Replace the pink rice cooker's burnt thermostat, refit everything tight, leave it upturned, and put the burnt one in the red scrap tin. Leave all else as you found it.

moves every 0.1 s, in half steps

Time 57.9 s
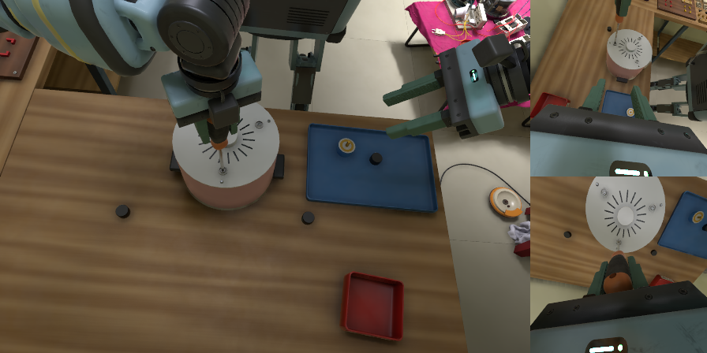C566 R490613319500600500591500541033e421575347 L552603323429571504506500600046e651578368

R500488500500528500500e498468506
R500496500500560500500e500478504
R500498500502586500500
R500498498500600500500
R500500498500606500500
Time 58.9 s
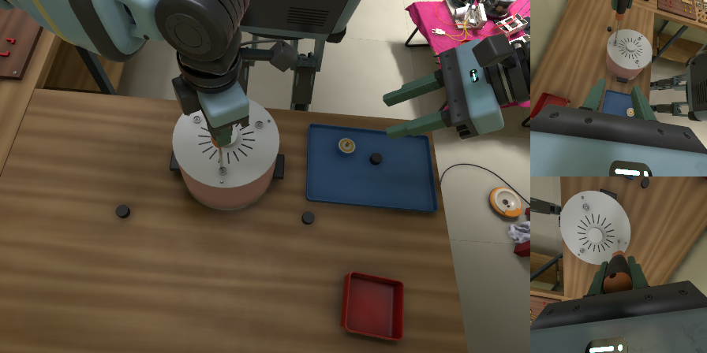C566 R490612319500600499534500406033e420566349 L552603323429571504506500600046e651578368

R500500500502608500500
R500500500500608500500e498482506
R500500500500610500500
R500500500500610500500
R500500500500610500500e502478506
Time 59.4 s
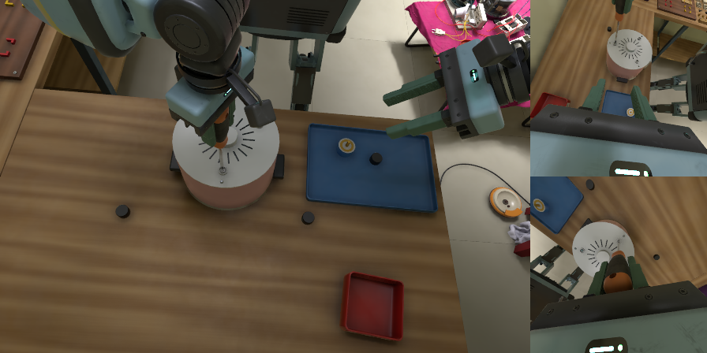C566 R490612318500600500436500423033e420562350 L552603323429571504506500600046e651578368

R500500500500608500500
R500498500500610500500
R500500500502610500500
R502498500500608500500
R500500500500608502500e504476508
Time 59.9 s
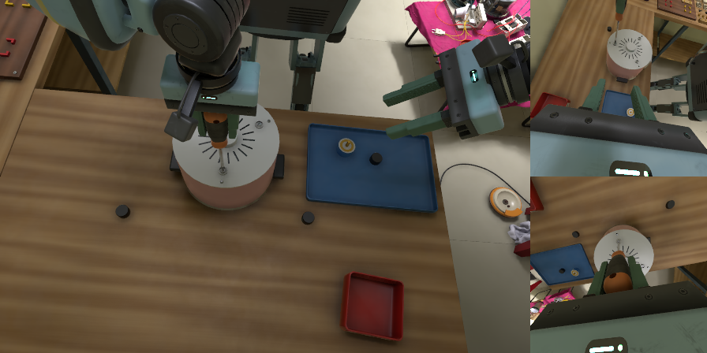C566 R490612318500600500401501516033e421556352 L552603323429571504506500600046e651578368

R500500500502610502500
R500500500500608500500
R500500500500592500500
R500500500500574500500e504480508
R500508500500542500500
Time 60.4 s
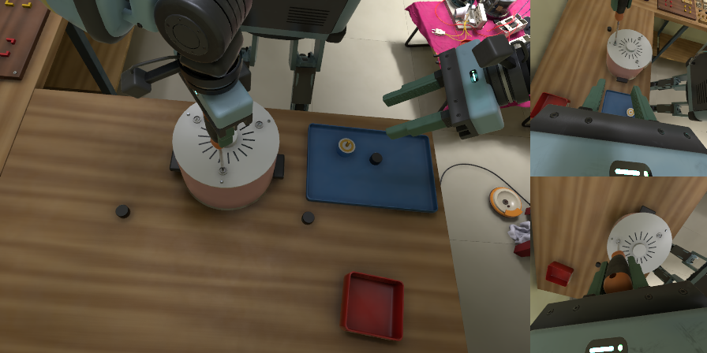C566 R490612318500600500452500588033e423551354 L552603323429571504506500600046e651578368

R500516500500508500500
R500512500500472500500
R500506500500440500500
R500506500500414500500
R500506500502398498500
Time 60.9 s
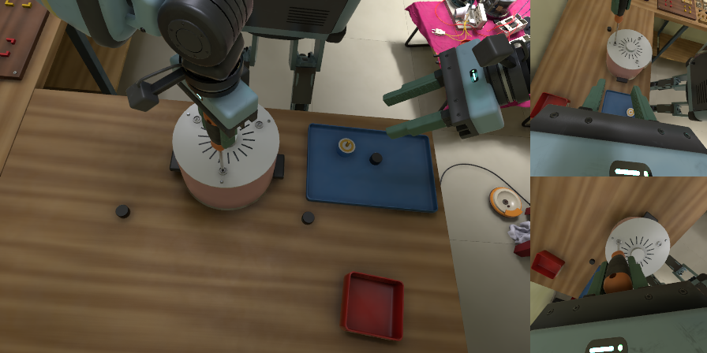C566 R490614318500600499426500567033e422553353 L552603323429571504506500600046e651578368

R498506500502390498500e492522494
R498506500500390498500
R500506502500388500500
R500506500500388500500
R500506500502388500500
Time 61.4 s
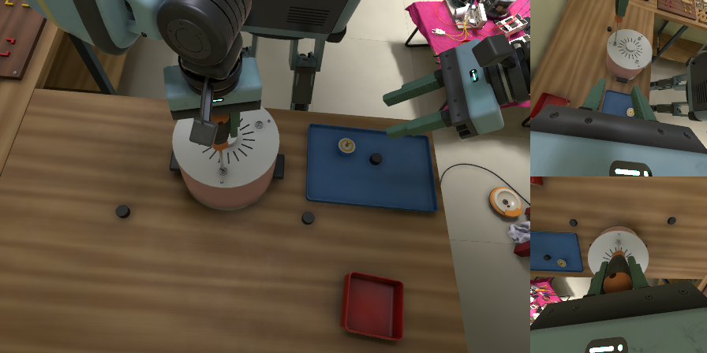C566 R490614318500600499405500470033e421559351 L552603323429571504506500600046e651577368

R500506500502388500500e498520494
R500506502500388500500
R498506502500388500500
R498506500502390500500e498516496
R498506500502390500500
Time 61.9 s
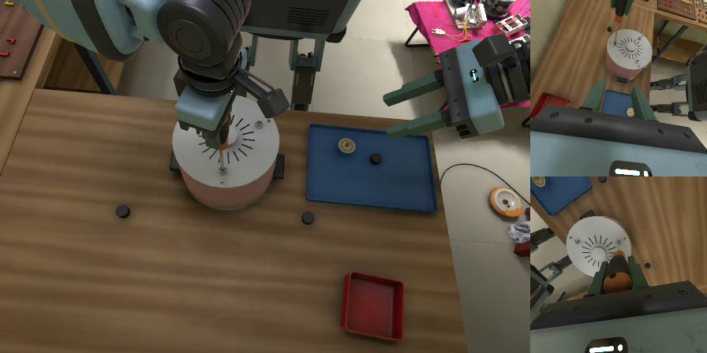C566 R490613318500600499477499403033e420564350 L552603323429571504506500600046e651578368

R500506500500388500500
R500506500500388500500
R500506500500388500500e500516496
R498506500500388500500
R498506500500388500500
